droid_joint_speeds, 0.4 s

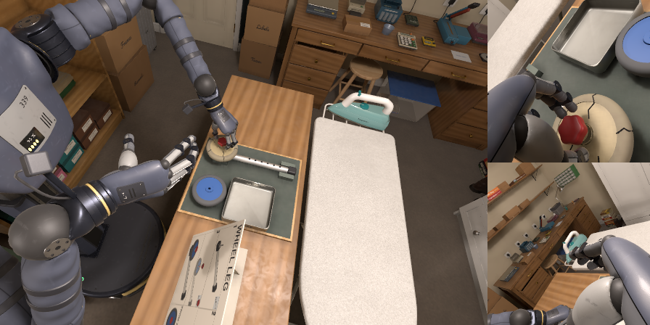R joints 40 27 -7 135 -113 76 -96, 440 -60 491, -2 96 -27, 100 4 7, 96, tips 15 -12 123, 21 106 124, 4 106 125, -13 107 122, -28 104 102. L joints 105 54 -138 104 69 -18 29, 536 251 111, 0 0 -100, -82 57 0, 45, tips 15 -17 124, 24 -76 126, 6 -77 126, -10 -40 66, -22 -39 59. Torso joints 795. Camera 576 -346 888, 5 55 -83, 99 8 11

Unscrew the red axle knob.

[-0.02, 0.00, 0.00, 0.00, 0.00, -0.01, -0.01, 0.00, 0.000, 0.000, 0.000, 0.000, 0.000, 0.000, 0.000, 0.000, 0.000, 0.000, 0.000, 0.000, 0.000, 0.000, 0.000, -0.14, 0.06, 0.18, 0.01, -0.17, -0.11, 0.14, 0.74, 0.003, -0.031, -0.005, -0.002, 0.015, -0.002, 0.000, 0.015, -0.005, 0.000, 0.000, -0.003, 0.002, 0.000, -0.003, 0.005]
